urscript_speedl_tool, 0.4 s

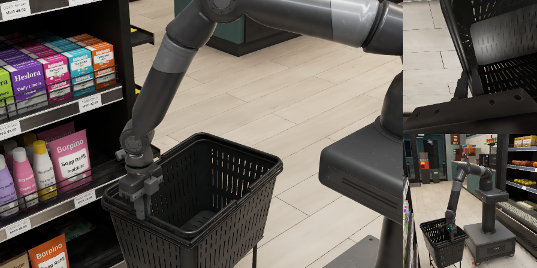R -161 861 1185, 0 100 1, 60 0 80, 11. Camera 1386, -1 47 88, 100 2 0

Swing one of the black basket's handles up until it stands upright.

speedl(in_tool([-0.001, 0.031, -0.145, 0.00, 0.00, 0.00]), a=5)
rq_move(233)
